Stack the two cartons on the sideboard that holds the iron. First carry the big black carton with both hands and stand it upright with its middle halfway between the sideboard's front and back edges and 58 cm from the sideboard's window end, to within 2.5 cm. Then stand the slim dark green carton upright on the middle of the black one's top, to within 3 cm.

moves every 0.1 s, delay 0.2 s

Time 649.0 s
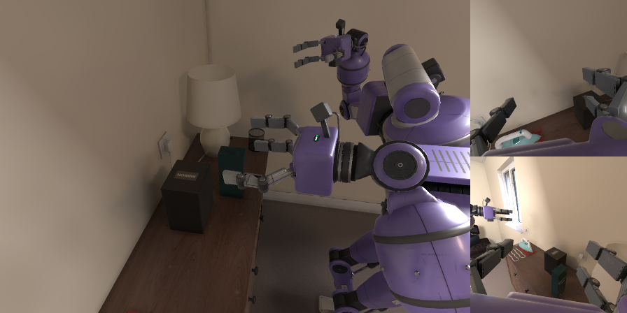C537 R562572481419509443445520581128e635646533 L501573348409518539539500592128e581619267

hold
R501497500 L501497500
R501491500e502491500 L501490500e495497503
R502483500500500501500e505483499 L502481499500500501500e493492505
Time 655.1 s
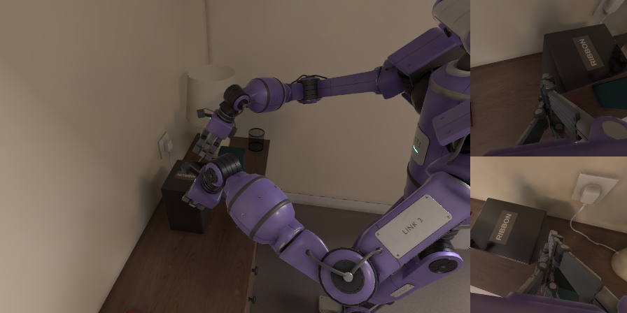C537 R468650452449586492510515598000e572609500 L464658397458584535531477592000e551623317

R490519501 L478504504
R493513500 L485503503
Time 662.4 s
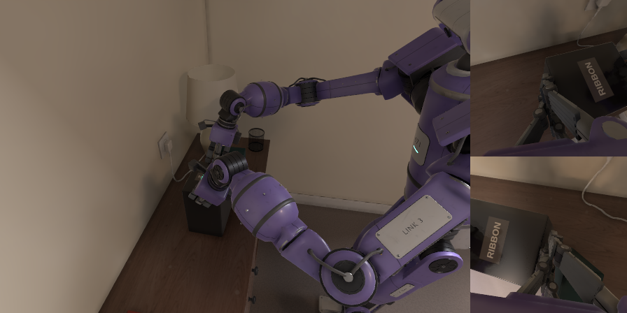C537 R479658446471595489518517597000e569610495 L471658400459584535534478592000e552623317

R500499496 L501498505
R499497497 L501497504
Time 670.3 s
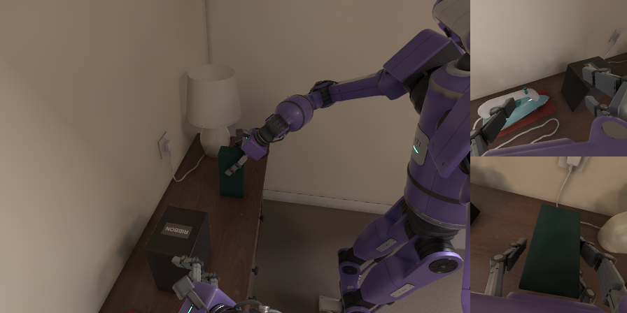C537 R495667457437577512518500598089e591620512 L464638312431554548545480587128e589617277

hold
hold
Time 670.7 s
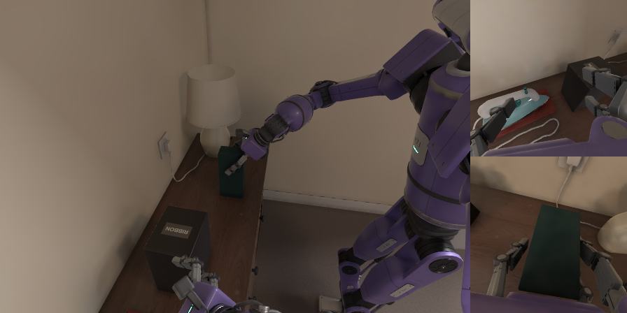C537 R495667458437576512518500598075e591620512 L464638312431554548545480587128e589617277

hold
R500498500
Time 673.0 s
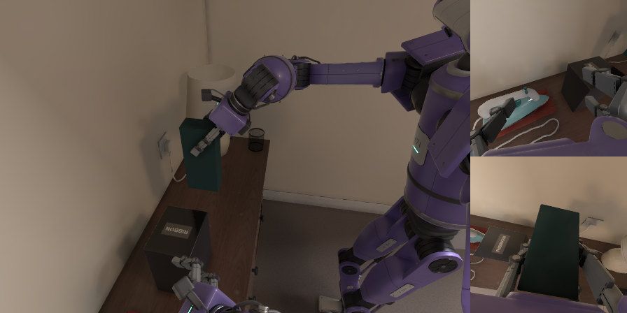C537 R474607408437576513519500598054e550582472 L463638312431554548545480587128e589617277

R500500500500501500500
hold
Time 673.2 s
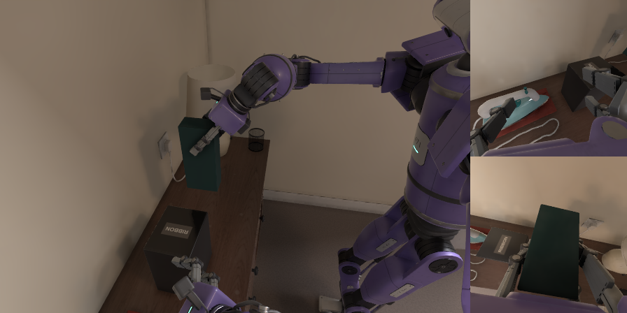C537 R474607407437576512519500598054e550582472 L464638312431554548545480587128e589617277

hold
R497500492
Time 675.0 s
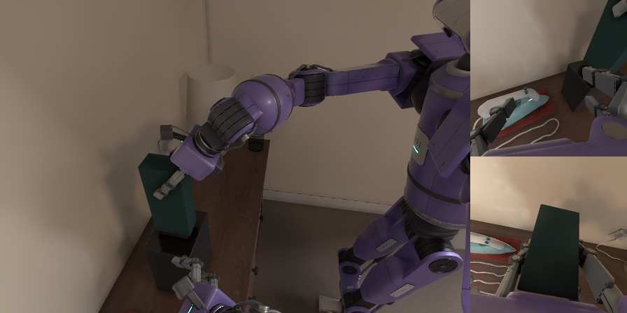C537 R458611369437576513520500598054e548575426 L463638312431554548545480587128e589617277

hold
hold
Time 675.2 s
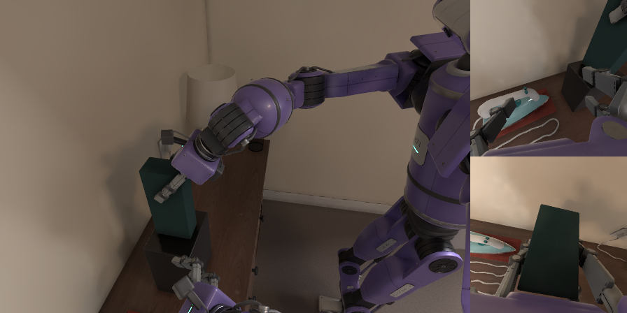C537 R458613368437576513520500598054e548576426 L463638312431554548545480587128e589617277

hold
hold
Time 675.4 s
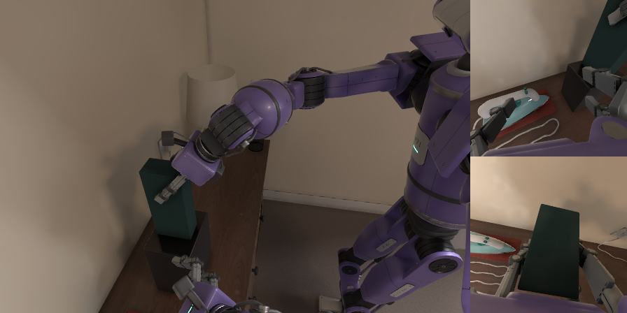C537 R458613368437576513520500598054e548576426 L464638312431554548545480587128e589617277

hold
R499500500500500500534
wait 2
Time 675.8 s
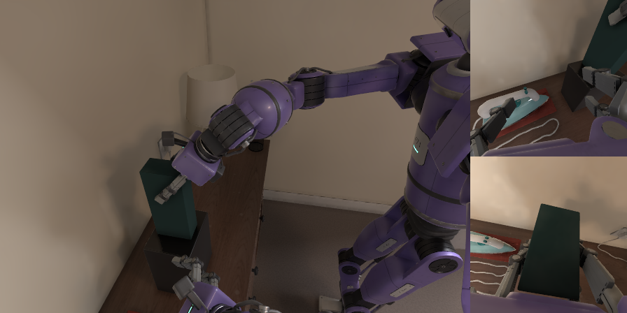C537 R458613368437576513520500598054e548576427 L464638312431554548545480587128e589617277

R500500500
hold
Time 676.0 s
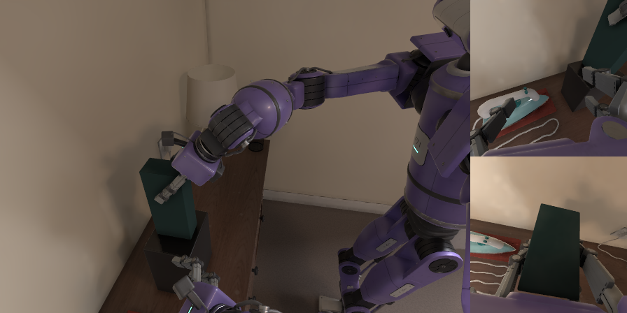C537 R458613368437576513520500598056e548576426 L464638312431554548545480587128e589617277

hold
R503497499
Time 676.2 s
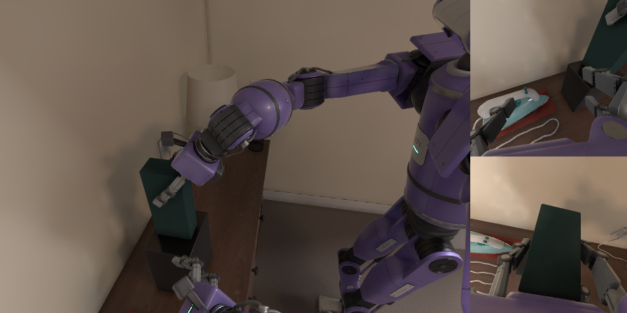C537 R458613368437576513520500598086e548576426 L463638312431554548545480587128e589617277

R508490498
R514482497
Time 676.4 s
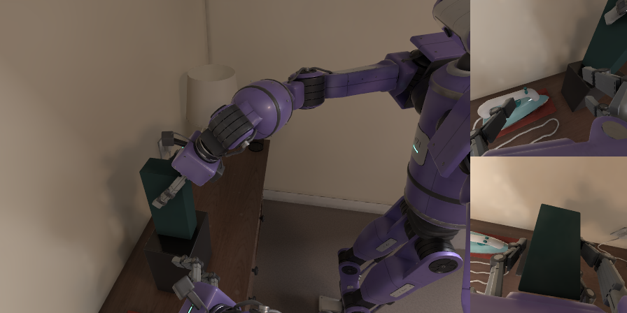C537 R458613368437576513520500598088e548576426 L464638312431554548545480587128e589617277

R520475496
R525472495500501499504
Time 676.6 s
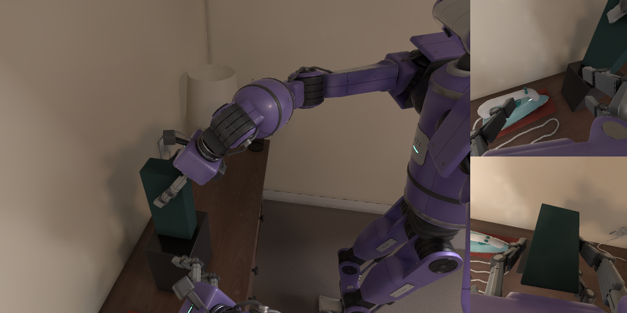C537 R459612368437576513520500598089e548576427 L463638312431554548545480587128e589617277

R528472494
R532476492500500499517
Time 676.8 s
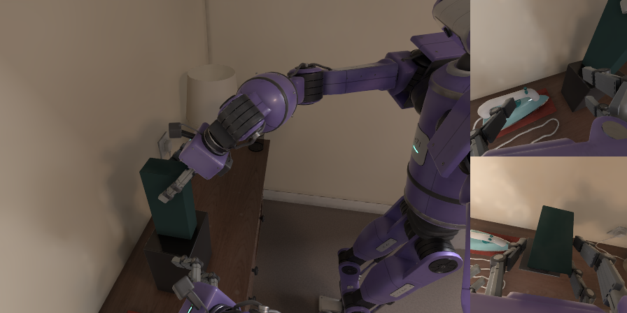C537 R464606367436576513520500598089e548574429 L463638312431554548545480587128e589617277

R537481491e499487507
R539488491500500500532e499484507
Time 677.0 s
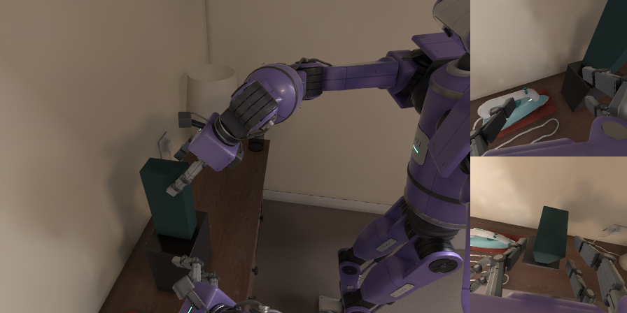C537 R470600366437576513521500598089e547571431 L464638312431554548545480587128e589617277

R538495492e500484506
R532500494500500499514e501487503
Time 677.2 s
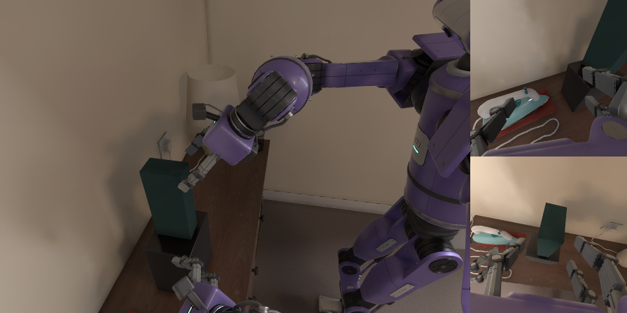C537 R478596364437576513520500598098e547568432 L463638312431554548545480587128e589617277

R523501495e501486501
R514501497e501488500
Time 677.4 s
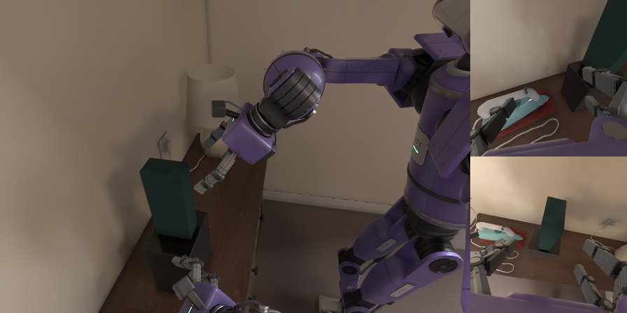C537 R486594362436576513520501598121e547565434 L464638312431554548545480587128e589617277

Re500495499
hold
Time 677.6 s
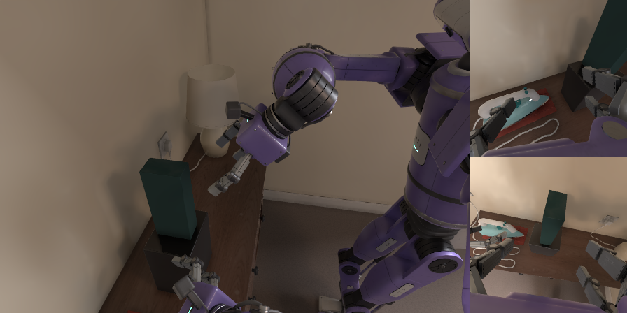C537 R492594361436576513520500598128e547562435 L464637312431554548545480587128e589617277

hold
hold
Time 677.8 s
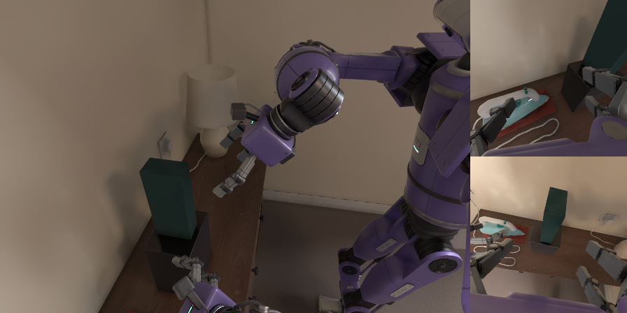C537 R493594361437576513520500598128e547561435 L464638312431554548545480587128e589617277

hold
hold
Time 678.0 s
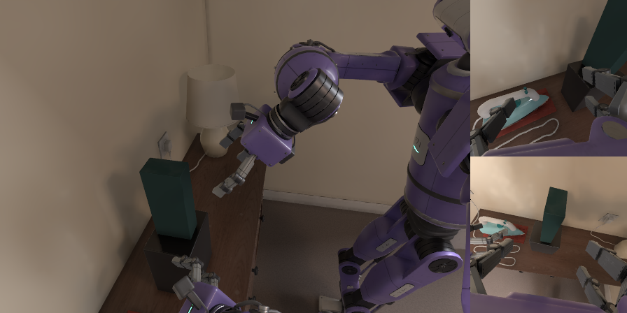C537 R493594361437576513520500598128e547561435 L463638312431554548545480587128e589617277

hold
hold
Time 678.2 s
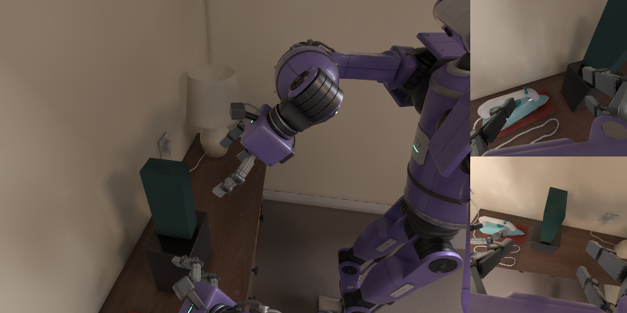C537 R493594361437577513520500598128e547561435 L464638312431554548545480587128e589617277

hold
hold
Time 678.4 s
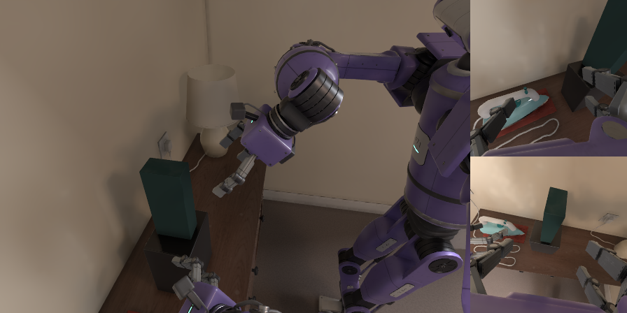C537 R493594361437577513520500598128e547561435 L464638312431554548545480587128e589617277

hold
hold
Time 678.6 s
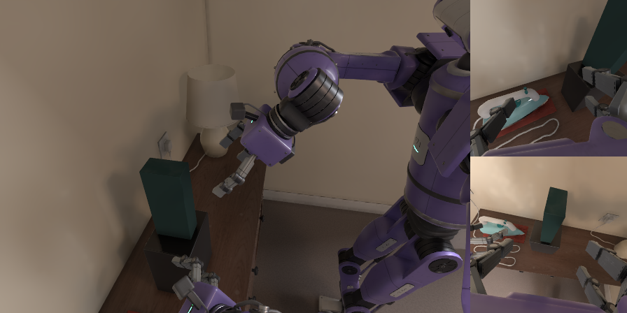C537 R493594361437577513520500598128e547561435 L463638312431554548545480587128e589617277

done
